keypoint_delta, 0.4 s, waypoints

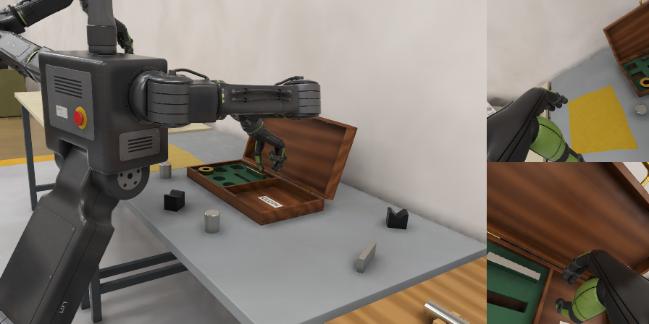R 98 438 1383, 1 100 -1, 92 0 39, 31, tips 15 24 124, 24 69 125, 7 70 126, -10 40 66, -22 39 60. L -415 118 1550, 0 100 0, -67 0 -74, 96, tips 15 12 123, 21 -106 124, 4 -106 125, -13 -107 122, -28 -104 102. Base. Camera 522, 1 29 96, 100 -4 0

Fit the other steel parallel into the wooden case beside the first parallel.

R554501367499499513498499484t500500501i500500501m500500500r500500500l500500500 L499499500 B500500500
